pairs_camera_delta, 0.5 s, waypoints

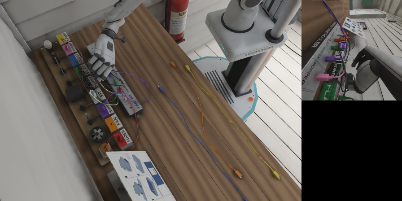R -276 -115 1200, -68 68 27, 42 66 -63, 16, tips 26 39 155, 25 91 157, 9 62 105, -14 57 94, -31 56 84. Base. Camera 1119, 0 -46 -89

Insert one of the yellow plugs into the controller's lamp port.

position x=+65 y=+0 z=-25 rotation rx=-1.1 ry=+18.5 rz=+16.8 grip=-4 thumb thumb_x=-1 thumb_y=+3 thumb_z=+0 index index_x=+0 index_y=-1 index_z=+0 middle middle_x=+0 middle_y=+0 middle_z=+1 ring ring_x=+0 ring_y=+0 ring_z=-1 little little_x=+1 little_y=-1 little_z=+1 | base forward=+0 left=+0 turn_left=+0.0
